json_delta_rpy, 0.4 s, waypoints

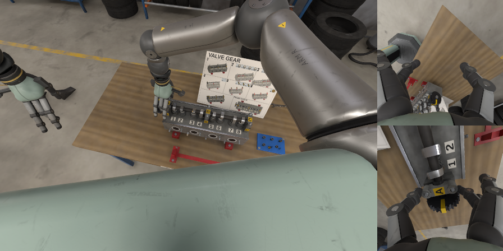R 540 41 193, -1 0 -100, -88 48 0, 67, tips 0 -46 145, 23 82 143, 0 40 147, -23 82 143. L 490 453 315, 0 1 -100, 99 17 0, 83, tips 0 52 145, 23 -102 130, 0 -49 146, -23 -102 129. Base. Camera 118 -5 780, 44 -6 -90, -13 -99 0

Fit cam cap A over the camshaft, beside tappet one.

{"right": {"position": {"x": 0.4, "y": 0.2, "z": -9.3}, "grip": 0.42, "thumb": {"thumb_x": 0.0, "thumb_y": 3.0, "thumb_z": 0.0}, "middle": {"middle_x": 0.0, "middle_y": -4.0, "middle_z": 0.0}}, "left": {"position": {"x": 0.0, "y": 0.1, "z": -0.1}, "rotation": {"roll": 0.1, "pitch": 0.0, "yaw": 0.0}, "grip": 0.67, "thumb": {"thumb_x": 0.0, "thumb_y": -0.2, "thumb_z": 0.0}, "index": {"index_x": 0.0, "index_y": 0.5, "index_z": 0.2}, "middle": {"middle_x": 0.0, "middle_y": 0.4, "middle_z": 0.0}, "ring": {"ring_x": 0.0, "ring_y": 0.6, "ring_z": 0.9}}}
